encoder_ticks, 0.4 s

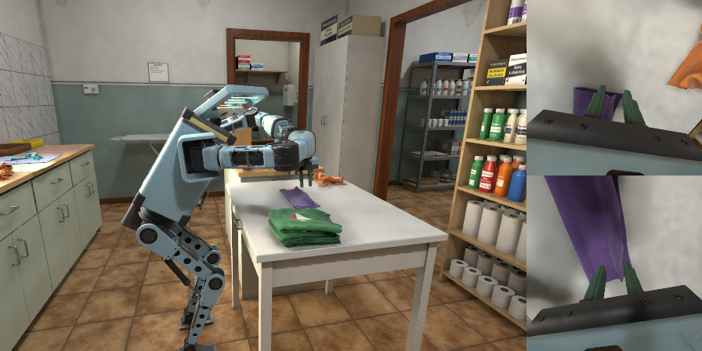R joints 127 39 -89 101 90 -92 -27, 538 -183 912, 8 0 -100, 100 -2 8, 30. L joints 145 14 -115 88 -70 71 -25, 552 44 913, 9 -1 -100, 100 -2 9, 30. Torso joints 340. Base. Camera 24 -1433 1291, 23 94 -25, 97 -24 1
3489,2493,1041,3198,3076,1004,1741,30,3703,2205,741,3044,1252,2859,1768,30,340,0,0,2048

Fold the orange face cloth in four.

3489,2492,1040,3198,3076,1004,1742,30,3703,2207,741,3045,1251,2858,1768,30,340,0,10,2046
